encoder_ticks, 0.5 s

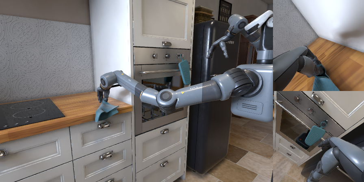R joints 119 91 -58 119 -71 101 -120, 343 -131 1216, 0 0 -100, 100 0 0, 96, tips 17 -13 122, 29 106 123, 6 107 125, -18 107 121. L joints 47 52 -5 57 63 -60 -18, 743 516 940, 27 -6 -96, -95 12 -28, 0, tips 16 -35 125, 24 -50 125, 6 -51 125, -13 -48 121. Torso joints 553. Camera -194 946 1201, 79 -58 -19, -60 -80 -1
3406,3078,1383,3403,1238,3197,682,96,17,-13,122,29,106,123,6,107,125,-18,107,121,2578,2645,1995,2702,2764,1370,1839,0,16,-35,125,24,-50,125,6,-51,125,-13,-48,121,553

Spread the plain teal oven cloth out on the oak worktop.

3405,3078,1383,3403,1238,3197,682,96,17,-13,122,29,106,124,6,107,125,-18,107,121,2616,2577,1998,2671,2808,1437,1743,0,19,-54,120,23,-42,122,6,-48,123,-12,-49,121,553
